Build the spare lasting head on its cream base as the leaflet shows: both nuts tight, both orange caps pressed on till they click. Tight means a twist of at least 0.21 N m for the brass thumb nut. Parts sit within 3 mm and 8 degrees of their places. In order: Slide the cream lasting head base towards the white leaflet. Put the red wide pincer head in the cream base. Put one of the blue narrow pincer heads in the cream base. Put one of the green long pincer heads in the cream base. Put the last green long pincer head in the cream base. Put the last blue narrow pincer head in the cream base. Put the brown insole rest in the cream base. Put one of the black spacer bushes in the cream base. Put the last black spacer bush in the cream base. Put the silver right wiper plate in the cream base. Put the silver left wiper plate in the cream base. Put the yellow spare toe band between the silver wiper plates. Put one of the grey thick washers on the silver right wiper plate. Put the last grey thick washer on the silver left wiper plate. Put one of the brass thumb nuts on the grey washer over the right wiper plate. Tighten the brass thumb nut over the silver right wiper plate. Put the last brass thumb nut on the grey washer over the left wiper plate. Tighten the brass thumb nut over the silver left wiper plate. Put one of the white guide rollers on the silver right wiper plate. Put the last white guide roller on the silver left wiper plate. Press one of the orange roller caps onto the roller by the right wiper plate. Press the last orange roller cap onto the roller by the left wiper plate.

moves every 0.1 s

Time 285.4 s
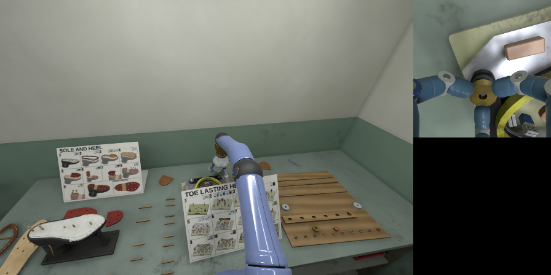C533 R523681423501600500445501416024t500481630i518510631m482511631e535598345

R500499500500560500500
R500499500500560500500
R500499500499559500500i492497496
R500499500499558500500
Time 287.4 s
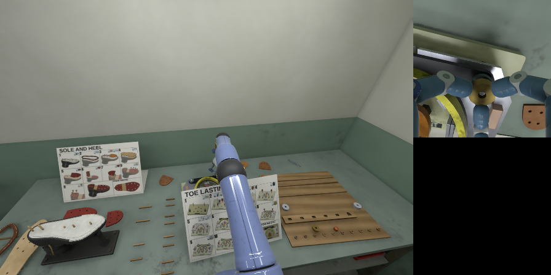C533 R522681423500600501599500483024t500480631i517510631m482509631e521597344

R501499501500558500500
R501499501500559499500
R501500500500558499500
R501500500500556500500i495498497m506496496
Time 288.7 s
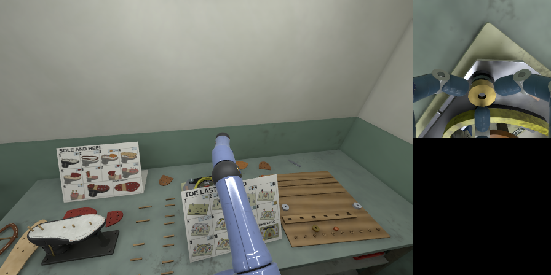C533 R522681423500600500530500405034t500475631i521512631m478513632e518599344

Rt500498502i502502502
Rm499500501
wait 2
R500499500500477500500
R500499500500453500500
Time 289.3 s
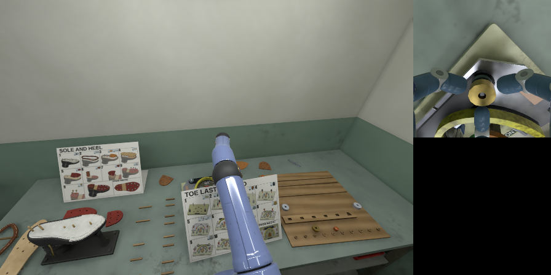C533 R522681423500600500541500409037t500474632i522513633m477513633e518599344

R500500500501442500500
R500500500501442500500
R500500499500442500500
R500499500500441501500
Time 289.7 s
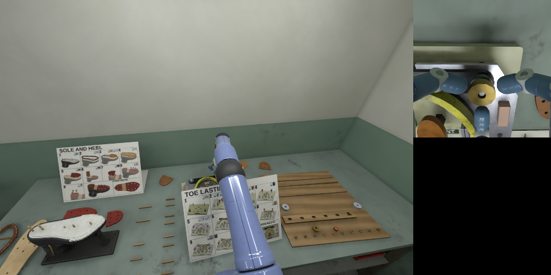C533 R522681423500600501598500479037t500474632i522513633m477513633e520597344

R500499500500442501500
R500499500500442500500
R500500500500442500500
R500500500500441500500
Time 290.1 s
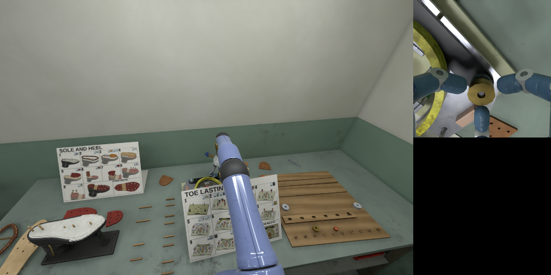C533 R522680423500600500581500559037t500474632i522513633m477513633e523597344

R500500499500442501500
R500500499500442501500
R500500500500442501500
R500500500500443500500
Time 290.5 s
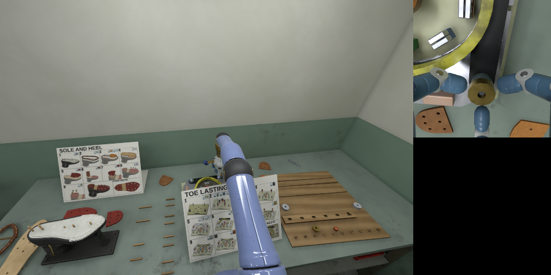C533 R522681423499600500511500599037t500474632i522513633m477513633e526597345

R500500500500442500500
R500499500500442500500
R501499500500442501500
R500500499500442501500
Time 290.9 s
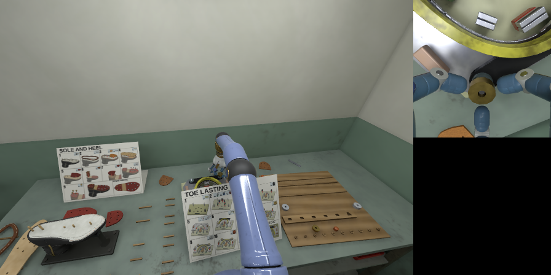C533 R522680423500600499434500575037t500474632i522513633m477513633e529598345

R500500499500441500500
R500500500500441500500
R500500500500442500500
R500500500500442501500
